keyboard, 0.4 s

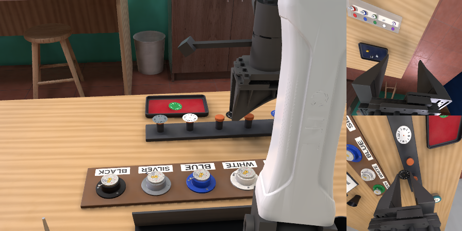R 108 335 530, 0 100 0, 0 0 100, 27. L -532 281 446, 0 100 3, -98 0 -19, 75. Camera 1194, 0 54 84, 100 1 0

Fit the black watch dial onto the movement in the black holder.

R> a75 r5 s51 q6 x2
